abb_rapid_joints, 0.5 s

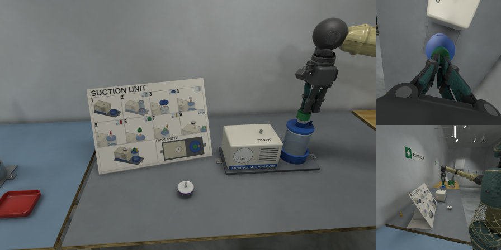R joints 150 78 44 116 105 99 -20, 569 -492 221, -2 -2 -100, 81 -59 0, 7. Torso joints 480. Base. Camera 276 263 597, 66 -52 -54, -63 -78 -1
MoveAbsJ [149.7,77.6,44.3,115.7,105.0,99.1,-19.9], vmax, fine, tool0;
g_MoveTo 6.7;
Set_torso [480.4];
Set_base [0.0,0.0,0.0];

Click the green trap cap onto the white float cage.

MoveAbsJ [149.2,77.9,44.0,116.1,104.5,98.5,-19.8], vmax, fine, tool0;
g_MoveTo 0.4;
